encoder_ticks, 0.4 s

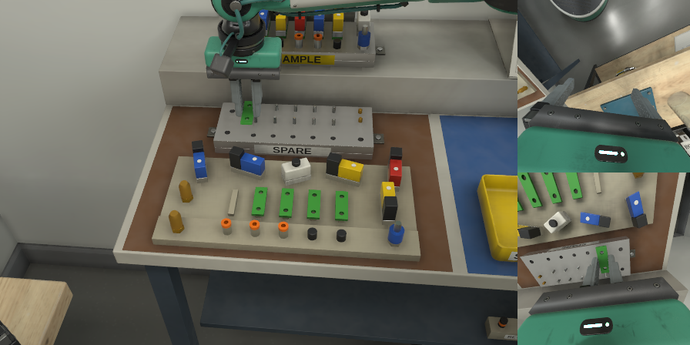R joints 85 33 -91 72 -93 85 -87, 719 -234 76, 0 0 -100, 81 58 0, 18. L joints 70 58 -51 117 -90 114 -125, 497 316 220, 0 0 -100, 0 100 0, 110. Torso joints 679. Base. Camera 226 255 636, 49 -50 -72, -75 -66 -5
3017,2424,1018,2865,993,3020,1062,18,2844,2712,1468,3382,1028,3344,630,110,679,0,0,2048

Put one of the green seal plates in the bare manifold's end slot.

2998,2426,1017,2776,987,2996,973,0,2843,2712,1468,3383,1028,3343,630,110,679,0,0,2048
